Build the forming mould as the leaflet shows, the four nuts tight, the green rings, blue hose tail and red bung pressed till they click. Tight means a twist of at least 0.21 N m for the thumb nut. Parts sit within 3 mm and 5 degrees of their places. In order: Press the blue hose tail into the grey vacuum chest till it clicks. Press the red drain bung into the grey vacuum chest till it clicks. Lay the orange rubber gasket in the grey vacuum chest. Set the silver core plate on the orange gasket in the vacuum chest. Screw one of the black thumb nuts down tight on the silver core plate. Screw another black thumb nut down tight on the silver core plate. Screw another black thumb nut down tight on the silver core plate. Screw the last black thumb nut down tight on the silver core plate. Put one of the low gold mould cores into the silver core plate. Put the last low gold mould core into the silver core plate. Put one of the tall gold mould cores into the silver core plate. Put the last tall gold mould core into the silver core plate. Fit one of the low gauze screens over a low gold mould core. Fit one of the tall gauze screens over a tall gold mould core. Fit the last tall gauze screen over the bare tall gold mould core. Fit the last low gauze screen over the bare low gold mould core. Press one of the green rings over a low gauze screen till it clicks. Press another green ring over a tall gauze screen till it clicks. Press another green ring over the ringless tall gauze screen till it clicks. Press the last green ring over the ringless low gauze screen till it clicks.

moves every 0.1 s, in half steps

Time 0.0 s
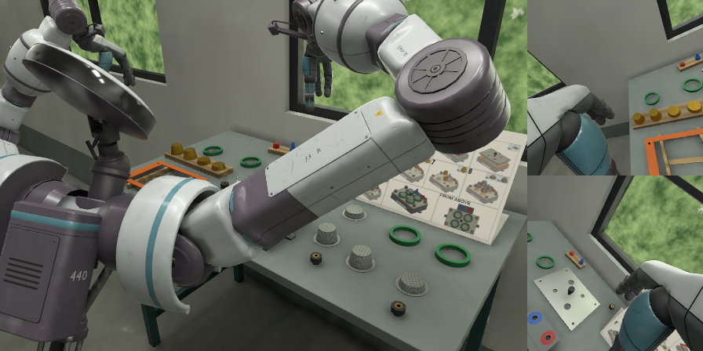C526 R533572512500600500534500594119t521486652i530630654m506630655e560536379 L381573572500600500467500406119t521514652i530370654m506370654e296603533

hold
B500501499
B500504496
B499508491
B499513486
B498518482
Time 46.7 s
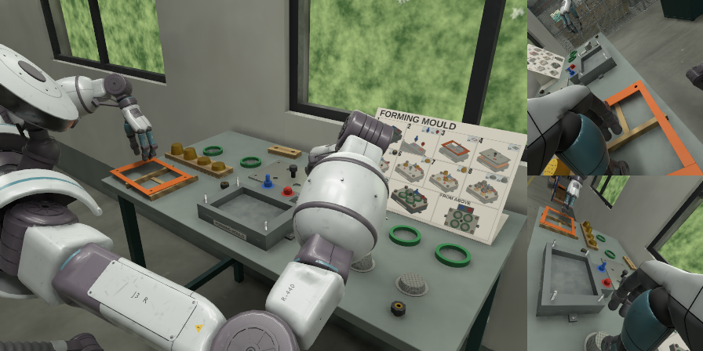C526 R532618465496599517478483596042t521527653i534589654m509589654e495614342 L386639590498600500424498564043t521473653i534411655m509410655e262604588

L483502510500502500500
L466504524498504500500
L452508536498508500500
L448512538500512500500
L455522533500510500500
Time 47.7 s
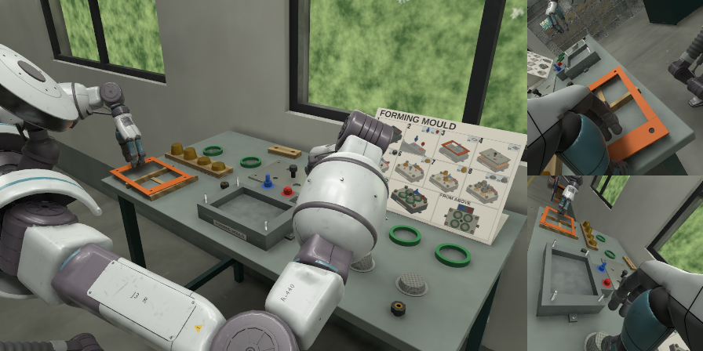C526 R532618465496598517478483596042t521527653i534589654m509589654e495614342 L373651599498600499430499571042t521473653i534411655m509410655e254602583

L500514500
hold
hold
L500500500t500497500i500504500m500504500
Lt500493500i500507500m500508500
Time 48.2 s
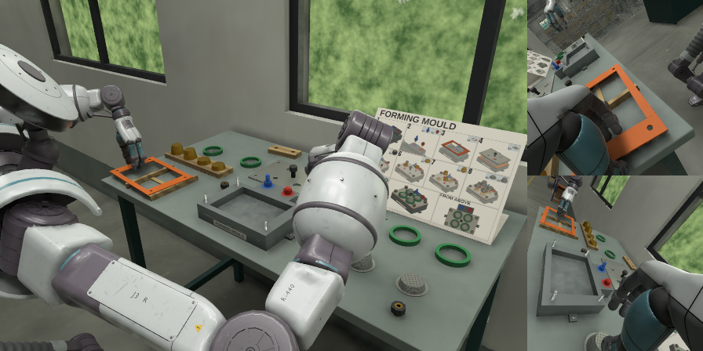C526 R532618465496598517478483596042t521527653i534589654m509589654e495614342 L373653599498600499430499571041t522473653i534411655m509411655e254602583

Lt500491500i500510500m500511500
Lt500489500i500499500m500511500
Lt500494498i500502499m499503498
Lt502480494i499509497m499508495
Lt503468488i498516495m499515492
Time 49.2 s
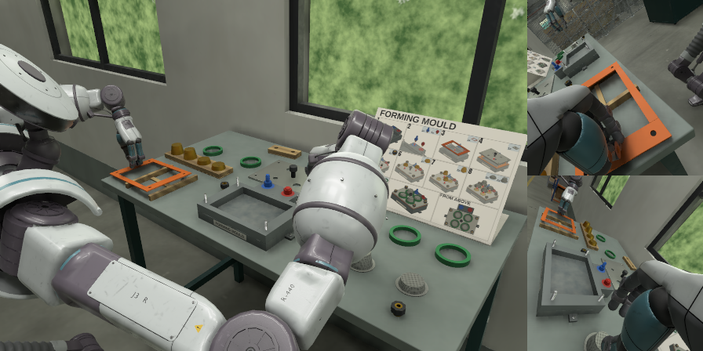C526 R532618465496598517478483596042t521527653i534589654m509589654e495614342 L373653599498600499430499571000t523444647i532429652m508432650e254602583

Lt498515506i501495502m501492504
Lt500491498i500505499m500504499
Lt502477493i499511497m499510496
L500498500t502484495i499507498m499507497
L498494502t500507501i500494501m500493501
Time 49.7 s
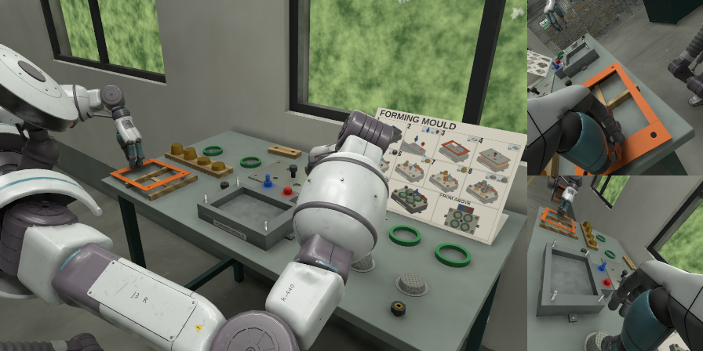C526 R532618465496598517478483596042t521527653i534589654m509589654e495614342 L373653599498600499430499571000t523443649i533430653m508432652e254602583

L498492502t499526504i501484502m501484502
L496492502500500498500t499529504i501482502m501480503
L498492502m500486502
L498490502
L498492502502500500500m500498500
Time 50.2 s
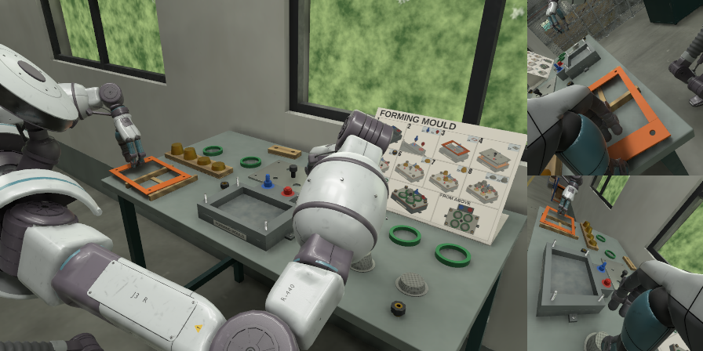C526 R532618465496598517478483596042t521527653i534589654m509589654e495614342 L372651600499600499430500571041t521473653i534411655m509411655e253602582

L496492502
L498494502
L500496502500500498500
hold
L500500500
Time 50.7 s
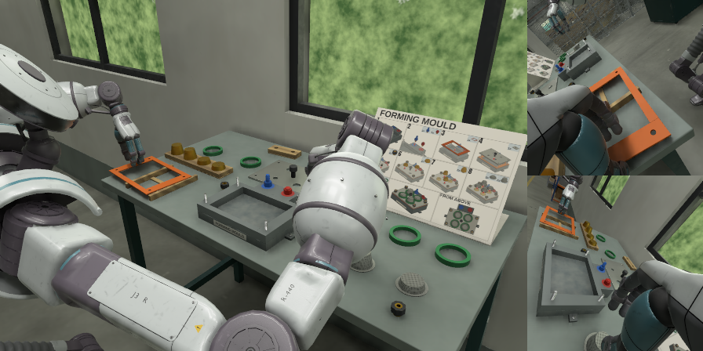C526 R532618465496598517478483596042t521527653i534589654m509589654e495614342 L372649600500600500430500571043t521474653i534411655m509411655e253601582

hold
L500504500
L500508502500500502500
L498512502
L498514502
L498514502498502502500
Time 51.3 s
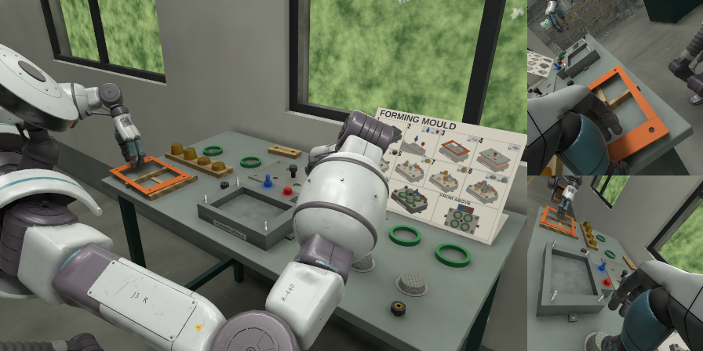C526 R532618465496598517478483596042t521527653i534589654m509589654e495614342 L372651601499600500430499571043t521474653i534411655m509411655e253601582

L500514502
L500510502
hold
hold
Lt500498500i500503500m500502500
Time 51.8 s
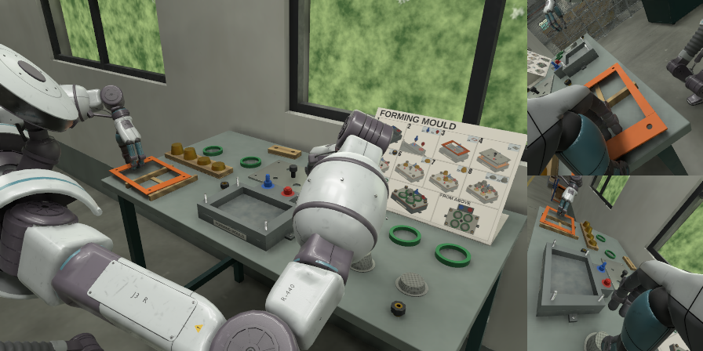C526 R532618465496598517478483596042t521527653i534589654m509589654e495614342 L372653601498600499430499572043t521474653i534411655m509411655e254602582

Lt500494500i500506500m500506500
Lt500491500i500509500m500509500
Lt500489500i500500499m500511500
L500500500t500501500i500502499m500501499
Lt501487497i499508498m499506497
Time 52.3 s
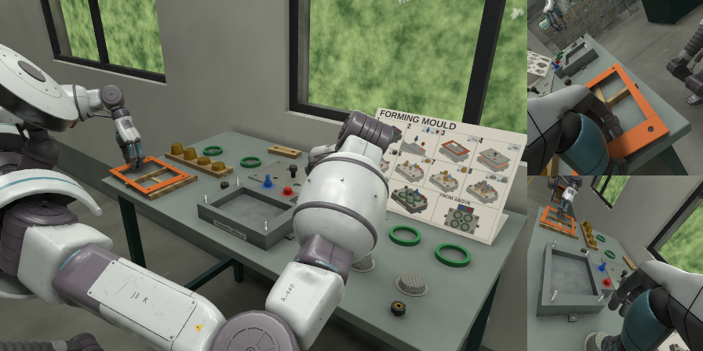C526 R532618465496598517478483596042t521527653i534589654m509589654e495614342 L372653601498600499430499572032t521469654i534416654m509416655e254602582

Lt503473491i498515497m499513494
Lt504464487i497518495m499517493
hold
Lt504465487i498520494m499518493
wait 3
L500486500
L502470500
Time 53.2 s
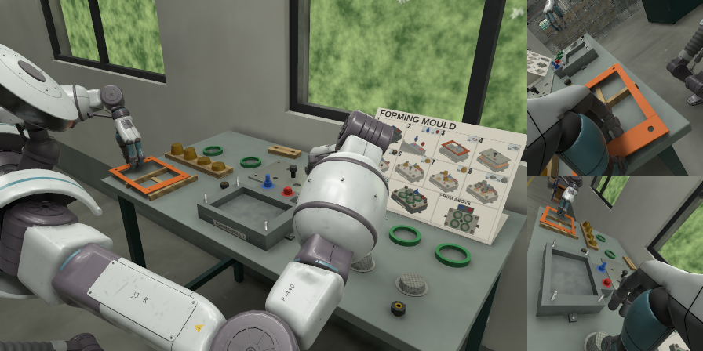C526 R532618465496598517478483596042t521527653i534589654m509589654e495614342 L372653601498600499430499572028t522467653i534418655m509417654e254602583

L504452498
L509444491
L526448477
L546460463
L563470451498498498500
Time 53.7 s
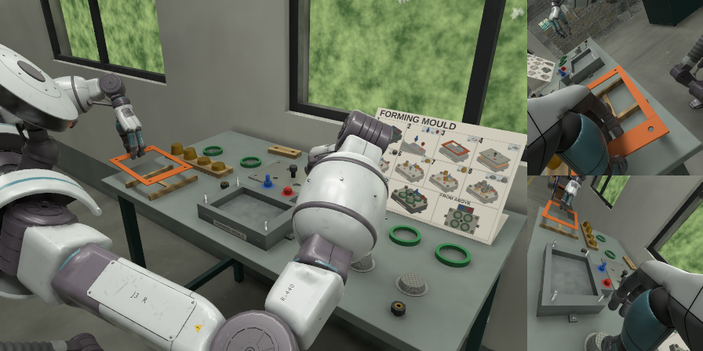C526 R532618465497599517478483596042t521527653i534589654m509589654e495614342 L376641597498600500430499572028t522466653i534418655m509417655e258603585

L569474446
L570478444
L570480442498500498500
L572484442498498496500e560512532
L572486442498498496500
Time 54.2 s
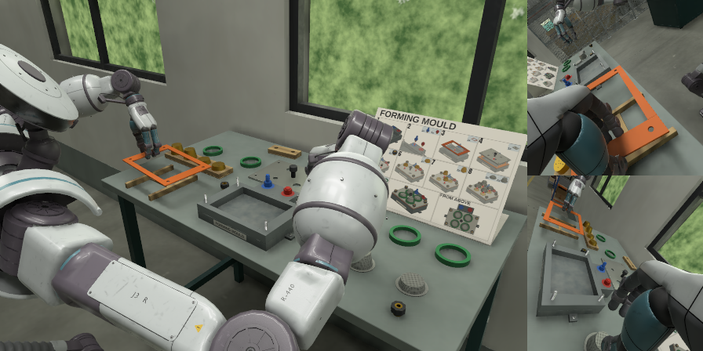C526 R532618465496599517478483596042t521527653i534589654m509589654e495615342 L395635582498600499429499571028t522466653i534418655m509417655e272608594

L572486442498498496500
L572488442498498496500
L572488442498498496500
L572488442498498496500
L570490442498498496500e573508522
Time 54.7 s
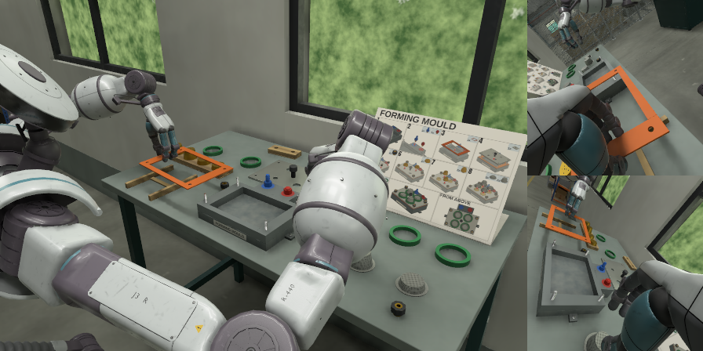C526 R532618465496599517478483596042t521527653i534589654m509589654e495615343 L413632568500600498428501569028t522466653i534418655m509417655e290612601

L570492442498498496500e575504520
L572492442498496496500e576506518
L572492440498496496500e580508515
L572494440497498494500e578506512
L572496442e581506509
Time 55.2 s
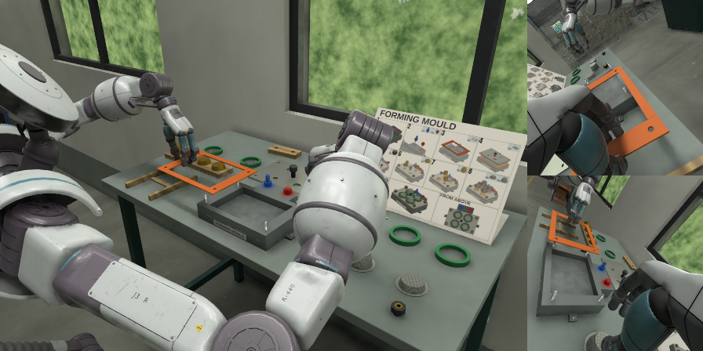C526 R532618465496599517478483596042t521527653i534589654m509589654e495615343 L432630552502600497426503567028t522466653i534418655m509417655e311613606

L572496444498498496500e583506507
L572498442e589504502
L572500442498498496500e586504499
L572500442e584502497
L568506444e584504493
